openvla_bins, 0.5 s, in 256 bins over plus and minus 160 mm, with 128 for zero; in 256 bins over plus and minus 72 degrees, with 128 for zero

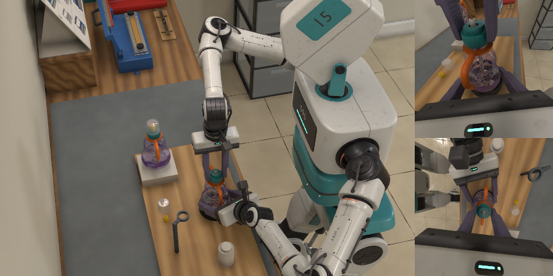R 24 108 1837, 1 72 70, -98 16 -15, 42. L 25 192 1921, -46 -11 88, 83 -40 39, 89. Camera 1533, -1 -72 -70

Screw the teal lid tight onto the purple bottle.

128 129 128 129 199 197 64 128 128 128 128 128 128 159
